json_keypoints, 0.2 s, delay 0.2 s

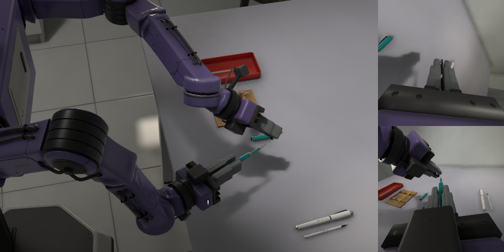R 583 -179 895, 85 53 -1, 53 -84 8, 10. L 686 -94 898, 78 -8 -62, 40 -69 60, 9. Camera 423 -1019 1983, 5 66 -75, 100 -8 -1
{"right": {"points": [481.6, -243.2, 895.9, 575.1, -166.5, 893.8, 591.2, -192.1, 896.3]}, "left": {"points": [592.7, -83.6, 971.8, 692.3, -103.8, 906.3, 680.7, -83.7, 888.9]}}

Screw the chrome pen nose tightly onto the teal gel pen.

{"right": {"points": [481.5, -243.2, 895.8, 577.7, -170.8, 894.3, 588.4, -187.7, 896.0]}, "left": {"points": [580.6, -99.5, 977.5, 680.4, -116.6, 912.2, 672.1, -103.4, 899.2]}}
